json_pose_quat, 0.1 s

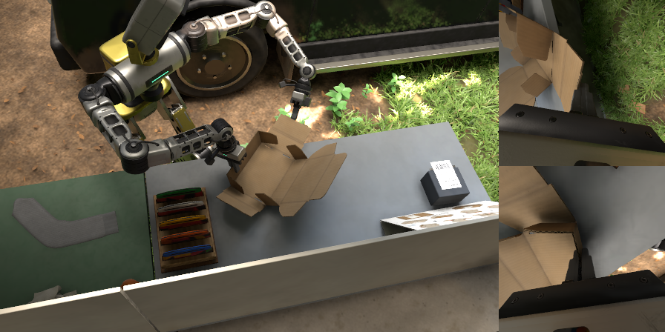R 482 11 826, 27 7 -96, -93 -23 -28, 3. L 479 340 792, 33 -70 -64, -15 63 -76, 0. Base. Camera 993 -538 2146, -32 39 -87, 72 69 5
{"right": {"position": [0.482, 0.011, 0.826], "rotation": [0.111, -0.780, 0.610, -0.086], "gripper": 0.003}, "left": {"position": [0.479, 0.340, 0.792], "rotation": [0.121, -0.141, 0.894, -0.409], "gripper": 0.000}, "base": [0.000, 0.000, 0.000]}

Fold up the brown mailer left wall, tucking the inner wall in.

{"right": {"position": [0.483, 0.012, 0.825], "rotation": [0.110, -0.781, 0.609, -0.085], "gripper": 0.000}, "left": {"position": [0.481, 0.329, 0.823], "rotation": [0.109, -0.136, 0.895, -0.409]}}
